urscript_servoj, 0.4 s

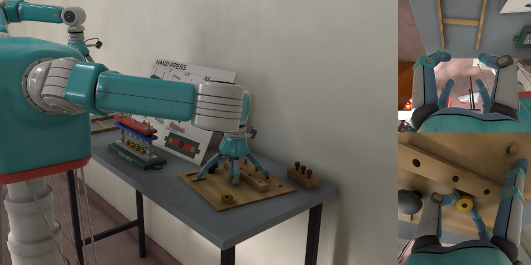R joints 62 71 -69 103 -96 76 -11, 451 -352 22, 1 1 -100, -56 -83 -1, 28, tips 0 -21 123, 92 0 112, 0 21 123, -95 0 109. L joints 109 100 -95 129 -69 85 2, 334 367 219, 0 -1 -100, 70 -71 0, 67, tips 0 40 123, 40 0 123, 0 -40 123, -41 0 123. Torso joints 399. Base. Camera -266 -1102 506, 59 74 -32, 78 -62 -1
servoj([1.0741, 1.2441, -1.2073, 1.8018, -1.6774, 1.3343, -0.1857]) # right
rq_move(198) # right
set_thumb([0.000, -0.021, 0.123]) # right
set_index([0.092, 0.000, 0.112]) # right
set_middle([0.000, 0.021, 0.123]) # right
set_ring([-0.095, 0.000, 0.109]) # right
servoj([1.9089, 1.7454, -1.6665, 2.2450, -1.2083, 1.4794, 0.0307]) # left
rq_move(119) # left
set_thumb([0.000, 0.040, 0.123]) # left
set_index([0.040, 0.000, 0.123]) # left
set_middle([0.000, -0.040, 0.123]) # left
set_ring([-0.041, 0.000, 0.123]) # left
set_torso([0.399])
set_base([0.000, 0.000, 0.0000])

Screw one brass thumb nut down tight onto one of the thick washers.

rq_move(238) # right
set_thumb([0.000, 0.001, 0.112]) # right
set_index([0.087, 0.000, 0.116]) # right
set_middle([0.000, -0.008, 0.106]) # right
set_ring([-0.090, 0.000, 0.114]) # right
rq_move(120) # left
set_index([0.041, 0.000, 0.123]) # left
